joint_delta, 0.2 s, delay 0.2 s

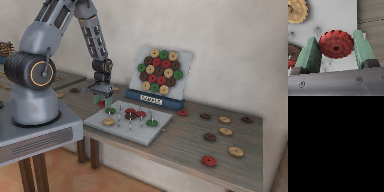R joints -20 30 129 1 22 -4, 384 120 88, 0 1 -100, -39 92 1, 53. Torso joints 556. Base. Camera -100 -742 524, 61 70 -37, 77 -64 6

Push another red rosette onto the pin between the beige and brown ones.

R632525467487510379490
